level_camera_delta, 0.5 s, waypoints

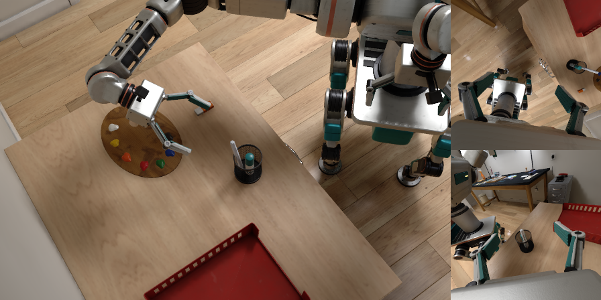R -119 1197 700, 88 36 -31, -33 1 -94, 130. L 357 1034 651, 0 100 0, -98 0 19, 144. Camera 1442, -4 88 47, 100 4 0

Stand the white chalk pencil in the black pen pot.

done
